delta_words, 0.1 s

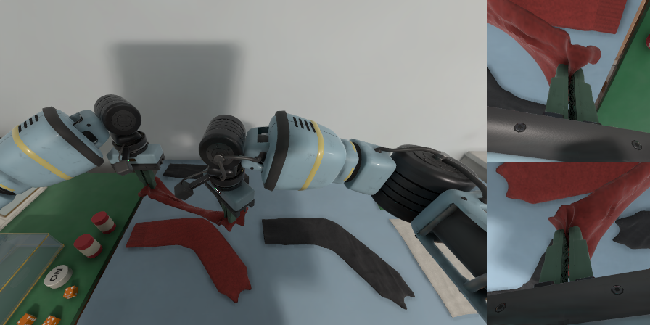R -32 378 254, 0 100 0, -65 1 76, 4. L -264 380 358, -1 100 0, -100 -1 -2, 4. Base. Head 0 40. Camera 1336, 0 64 77, 100 0 0

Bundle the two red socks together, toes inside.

R left 1 down 6 near 1 close 2 L down 6 near 1 close 4 B500500500
